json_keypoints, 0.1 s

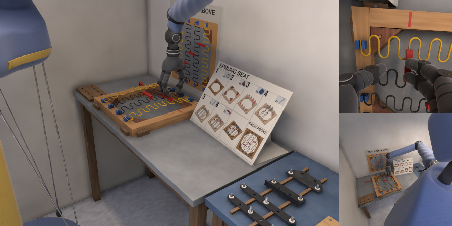R 662 -362 104, -1 0 -100, -93 38 1, 34, tips 0 -29 176, 15 28 178, -15 28 178. Base. Camera -541 -1128 696, 75 49 -45, 55 -84 0
{"arm": {"points": [662.8, -362.4, 223.6, 687.0, -372.2, 103.4, 636.6, -351.7, 103.9], "thumb": [0.0, -28.8, 176.5], "index": [15.2, 28.2, 178.2], "middle": [-15.2, 28.1, 177.9]}, "base": [0.0, 0.0, 0.000]}

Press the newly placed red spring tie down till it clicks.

{"arm": {"points": [660.5, -361.9, 227.0, 685.9, -371.9, 107.1, 635.6, -351.5, 107.0], "thumb": [0.0, -28.9, 177.1], "index": [15.2, 28.3, 178.3], "middle": [-15.2, 28.8, 178.7]}}
